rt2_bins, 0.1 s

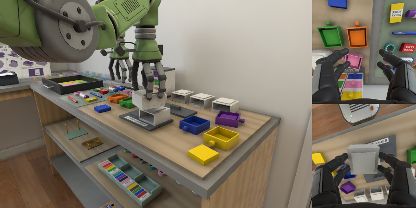R 428 -55 129, 0 0 -100, 27 96 0, 71, tips 18 -44 147, 18 42 147, -18 42 147, -18 -44 147. L 558 282 109, 0 0 -100, 1 100 0, 71, tips 18 43 147, 18 -44 147, -18 -44 147, -18 44 147. Base. Camera 56 -479 275, 66 69 -32, 72 -70 -2

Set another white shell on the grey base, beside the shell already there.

0 130 134 128 129 128 154 142 128 128 128 128 128 128 128 128 128 128 128 128 129 129 128 128 128 133 109 128 128 128 128 128 128 128 128 128 128 128 128 128 128 128
